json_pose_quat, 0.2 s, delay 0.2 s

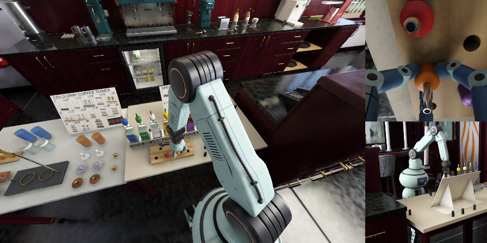R 378 65 805, -1 0 -100, 69 -73 0, 24, tips 0 -19 146, 18 10 145, -18 11 146. Base. Camera 40 179 1552, 58 -26 -77, -41 -91 0
{"arm": {"position": [0.378, 0.065, 0.805], "rotation": [0.000, -0.929, -0.370, 0.003], "gripper": 0.024, "thumb": [0.000, -0.019, 0.146], "index": [0.018, 0.010, 0.145], "middle": [-0.018, 0.011, 0.146]}, "base": [0.000, 0.000, 0.000]}

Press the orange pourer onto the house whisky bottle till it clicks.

{"arm": {"position": [0.378, 0.065, 0.825], "rotation": [0.000, -0.929, -0.371, 0.003], "gripper": 0.009, "thumb": [0.000, 0.000, 0.136], "index": [-0.006, -0.004, 0.130], "middle": [0.006, -0.003, 0.131]}}
